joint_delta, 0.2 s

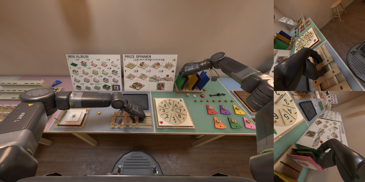R joints 86 45 -94 44 139 -61 -115, 647 -362 153, 49 2 -87, 2 100 3, 7, tips 15 36 124, 24 58 125, 6 58 125, -10 40 66, -22 39 60. L joints 73 32 -102 107 80 -39 -19, 348 -3 19, -1 0 -100, 2 100 0, 27, tips 15 -25 124, 24 -68 126, 6 -68 125, -10 -40 66, -22 -39 59. Torso joints 315. Base. Head 0 47. Camera 85 -1 604, 66 0 -75, 0 -100 0

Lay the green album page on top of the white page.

R496498502498500502498500t500500500i500500501m500501500r500500501l500500500 Li500499499m500500500r500500500l500500500 B500500500
